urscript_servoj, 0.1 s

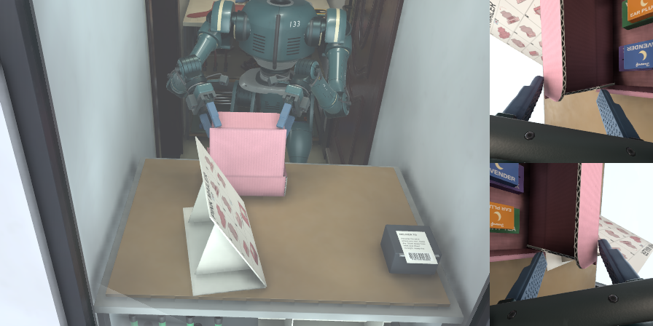R joints 59 20 -23 80 50 -78 -98, 672 -148 1016, 64 46 -62, 52 33 78, 69. L joints 53 3 -25 91 18 -86 -75, 642 53 1015, 74 -27 -61, -59 16 -79, 71. Torso joints 332. Base. Camera 1918 48 1769, -82 -7 -57, -11 99 4
servoj([1.0212, 0.3448, -0.3984, 1.3990, 0.8644, -1.3573, -1.7140]) # right
rq_move(95) # right
servoj([0.9307, 0.0454, -0.4340, 1.5863, 0.3124, -1.5010, -1.3083]) # left
rq_move(90) # left
set_torso([0.332])
set_base([0.000, 0.000, 0.0000])

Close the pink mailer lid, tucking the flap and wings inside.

servoj([0.8854, 0.3864, -0.3673, 1.5137, 0.8712, -1.2615, -1.7466]) # right
rq_move(118) # right
servoj([0.8021, 0.0753, -0.4493, 1.6976, 0.2630, -1.4088, -1.3224]) # left
rq_move(116) # left
